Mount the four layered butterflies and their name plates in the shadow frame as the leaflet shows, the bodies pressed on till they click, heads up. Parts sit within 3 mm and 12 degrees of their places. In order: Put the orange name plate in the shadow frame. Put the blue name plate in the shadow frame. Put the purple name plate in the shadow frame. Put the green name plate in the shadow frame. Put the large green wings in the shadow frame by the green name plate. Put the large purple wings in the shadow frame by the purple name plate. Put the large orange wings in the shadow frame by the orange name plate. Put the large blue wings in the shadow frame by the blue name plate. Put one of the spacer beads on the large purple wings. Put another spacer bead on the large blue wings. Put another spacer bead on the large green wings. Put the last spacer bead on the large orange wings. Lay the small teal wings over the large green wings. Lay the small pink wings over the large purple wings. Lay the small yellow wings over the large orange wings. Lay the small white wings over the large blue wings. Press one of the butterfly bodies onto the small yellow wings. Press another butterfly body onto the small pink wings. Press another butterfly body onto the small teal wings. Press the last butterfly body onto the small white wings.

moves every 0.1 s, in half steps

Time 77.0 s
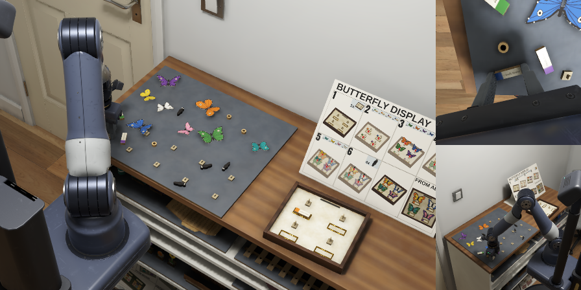C546 R425857600500600500596500473044e428729551

R501498498500500500494
hold
R503498499500500500494
hold
R501500498
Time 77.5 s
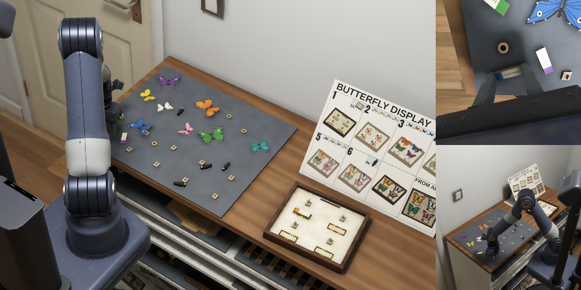C546 R425857600500600500596500473043e428729551

hold
hold
R501488498
R503476497
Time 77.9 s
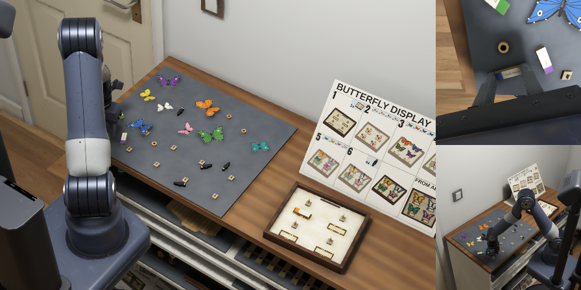C546 R425857600500600500596500473043e428728551

R512460492
R527448485
R552448471
R575456461500502500500
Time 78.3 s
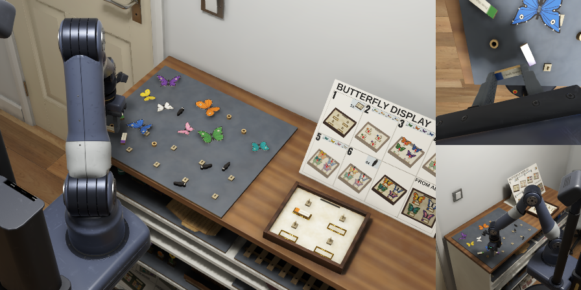C546 R431847596500600500596500473043e432722542

R587472454501504498500
R592482452501504496500
R594490451504504495500
R596496452504504495500
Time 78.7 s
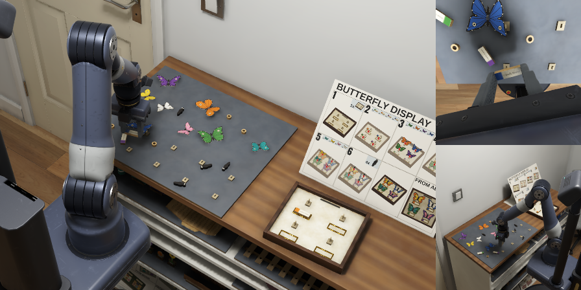C546 R448842588501600502596500471043e440718532

R597498450502504494500
R597500450502506494500
R597500450501506496500
R598500453501504496500
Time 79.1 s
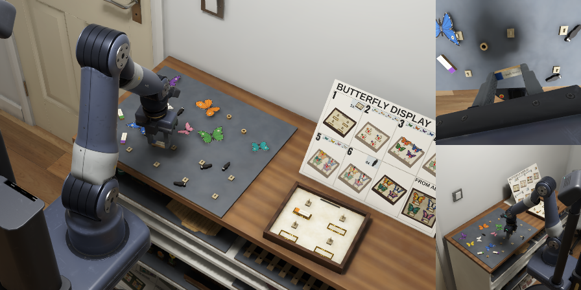C546 R471842575504600504594498466043e446716526

R599500451502504494500
R597500450502504494500
R597500450502504494500
R596500452502506494500
